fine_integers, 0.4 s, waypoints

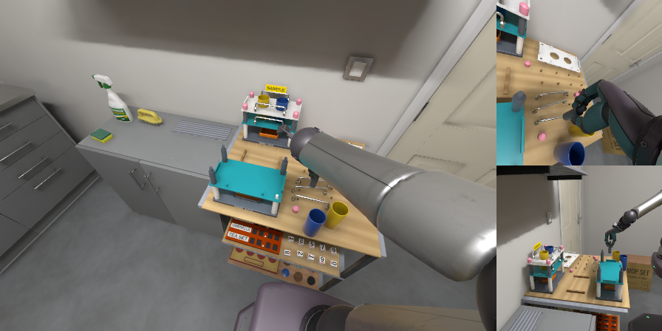R 453 78 1037, 4 -4 -100, 80 -60 6, 11, tips 15 31 124, 24 56 125, 6 58 125, -10 42 56, -22 41 51. Base. Camera 16 176 1517, 64 19 -75, 28 -96 0
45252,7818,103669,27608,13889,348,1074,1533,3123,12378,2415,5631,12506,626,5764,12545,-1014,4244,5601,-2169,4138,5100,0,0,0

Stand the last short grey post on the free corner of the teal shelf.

39441,16845,106673,28906,10790,197,55,1755,5529,11481,2123,4425,12015,511,4359,11840,-1027,4270,5567,-2121,4115,5121,0,4,0
